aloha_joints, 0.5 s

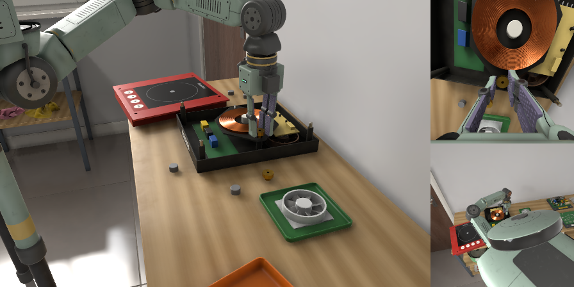R joints -6 114 95 98 67 82 -161, 592 -359 72, 0 0 -100, 95 -32 0, 22. Torso joints 611. Base. Camera 15 -794 441, 61 62 -50, 70 -72 -3
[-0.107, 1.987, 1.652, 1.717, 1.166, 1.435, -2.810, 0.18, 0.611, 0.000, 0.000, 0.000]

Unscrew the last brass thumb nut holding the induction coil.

[-0.106, 1.956, 1.625, 1.710, 1.193, 1.467, -2.622, 0.31, 0.611, 0.000, 0.000, 0.000]
